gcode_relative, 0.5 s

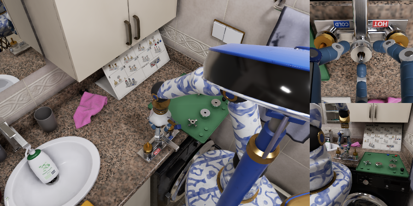R 353 232 104, 0 0 -100, -6 100 0, 43, tips 0 -29 147, 25 15 147, -25 15 147. Base. Camera -260 428 1071, 61 -17 -77, -26 -97 1

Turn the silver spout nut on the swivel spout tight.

G91 G1 X-0.5 Y-0.3 Z-0.5 A0.0 B0.0 C54.9 S42.1
